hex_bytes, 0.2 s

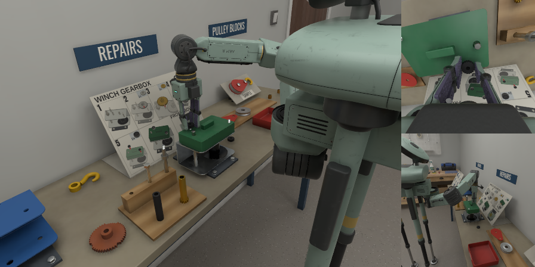R -57 372 785, 0 100 0, -79 0 -61, 27. Base. Camera 536, -3 47 88, 100 5 0

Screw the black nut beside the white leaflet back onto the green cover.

80180D8008007FE571A74800800800
